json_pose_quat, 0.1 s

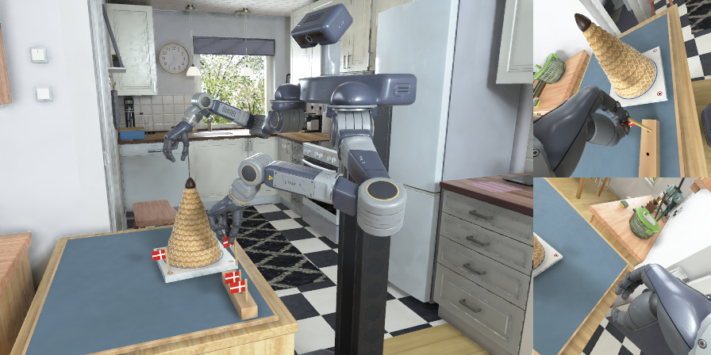R 458 -386 291, 1 0 -100, 98 20 1, 23, tips 15 28 124, 24 66 125, 6 65 125, -10 40 66, -22 39 60. L 396 132 151, 0 1 -100, -52 86 1, 0, tips 15 -41 124, 24 -51 125, 6 -53 124, -9 -41 58, -21 -39 53. Base. Camera 634 1098 547, -33 -92 -22, -94 34 -1
{"right": {"position": [0.458, -0.386, 0.291], "rotation": [0.002, 0.631, 0.776, 0.002], "gripper": 0.023, "thumb": [0.015, 0.028, 0.124], "index": [0.024, 0.066, 0.125], "middle": [0.006, 0.065, 0.125], "ring": [-0.010, 0.040, 0.066], "little": [-0.022, 0.039, 0.060]}, "left": {"position": [0.396, 0.132, 0.151], "rotation": [0.001, -0.269, 0.963, 0.004], "gripper": 0.000, "thumb": [0.015, -0.041, 0.124], "index": [0.024, -0.051, 0.125], "middle": [0.006, -0.053, 0.124], "ring": [-0.009, -0.041, 0.058], "little": [-0.021, -0.039, 0.053]}, "base": [0.000, 0.000, 0.000]}

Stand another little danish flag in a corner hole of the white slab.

{"right": {"position": [0.458, -0.386, 0.290], "middle": [0.006, 0.066, 0.125], "ring": [-0.010, 0.040, 0.065], "little": [-0.021, 0.039, 0.060]}, "left": {"position": [0.392, 0.118, 0.153], "rotation": [0.001, -0.343, 0.939, -0.002], "thumb": [0.017, -0.058, 0.117], "index": [0.021, -0.041, 0.121], "middle": [0.005, -0.046, 0.121], "ring": [-0.010, -0.042, 0.056], "little": [-0.021, -0.040, 0.052]}}
